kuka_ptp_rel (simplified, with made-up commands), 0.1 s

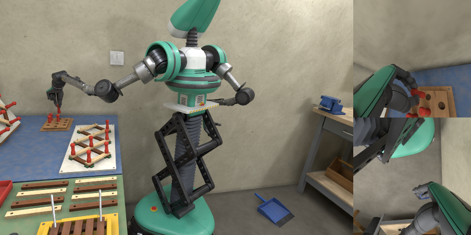R joints -55 10 0 132 0 -109 0, -55 -261 -18, -94 -18 -28, 29 -4 -96, 96, tips 15 -12 123, 21 106 124, 4 106 125, -13 107 122, -28 104 102. L joints 39 42 -6 60 48 -62 -17, 594 507 108, 1 0 -100, -100 -1 -1, 12, tips 16 -32 124, 23 -59 125, 7 -60 125, -10 -42 56, -22 -42 51. Torso joints 317. Base. Camera -808 957 557, 64 -69 -34, -71 -70 9

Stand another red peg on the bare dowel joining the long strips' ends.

R: PTP_REL {A1 -0.06, A2 0.00, A3 -0.01, A4 0.03, A5 -0.02, A6 0.05, A7 0.02}
L: PTP_REL {A1 -3.11, A2 1.28, A3 1.33, A4 4.14, A5 0.60, A6 -0.98, A7 1.68}
L: GRIP(0.0)
